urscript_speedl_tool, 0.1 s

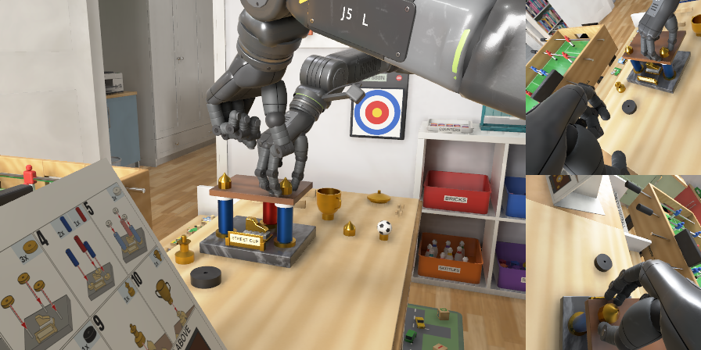R 40 240 847, 0 100 0, -81 0 -59, 29, tips 15 25 124, 24 69 125, 6 69 125, -10 40 65, -21 39 59. L 1 125 579, 12 99 8, 53 0 -85, 28, tips 16 -17 107, 16 -76 108, 6 -44 74, -10 -40 66, -21 -39 60. Base. Camera 1125, 0 25 97, 100 0 0

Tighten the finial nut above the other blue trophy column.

speedl(in_tool([0.003, -0.002, 0.001, 0.01, 0.00, -1.43]), a=5) # right
rq_move(178) # right
set_thumb([0.000, 0.000, 0.000]) # right
set_index([0.000, 0.000, 0.000]) # right
set_middle([0.000, 0.000, 0.000]) # right
set_ring([0.000, 0.000, 0.000]) # right
set_little([0.000, 0.000, 0.000]) # right
speedl(in_tool([0.000, 0.000, 0.000, 0.00, 0.00, 0.00]), a=5) # left
rq_move(182) # left
set_thumb([0.000, 0.000, 0.000]) # left
set_index([0.000, 0.000, 0.000]) # left
set_middle([0.000, 0.000, 0.000]) # left
set_ring([0.000, 0.000, 0.000]) # left
set_little([0.000, 0.000, 0.000]) # left
set_base([0.000, 0.000, 0.00])
